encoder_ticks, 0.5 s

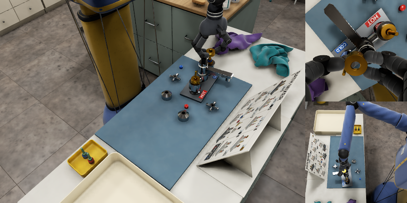R joints 102 13 -113 111 -67 3 -56, 634 61 184, 1 0 -100, -46 -89 -1, 29, tips 0 -29 158, 15 22 161, -15 23 160. Torso joints 861. Camera 1189 -670 885, -54 39 -74, 64 76 -7
3210,2200,760,3317,1285,2081,1407,29,0,-29,158,15,22,161,-15,23,160,861

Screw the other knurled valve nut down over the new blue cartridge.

3207,2147,781,3328,1278,2083,1473,15,0,-23,157,15,17,159,-15,20,159,861
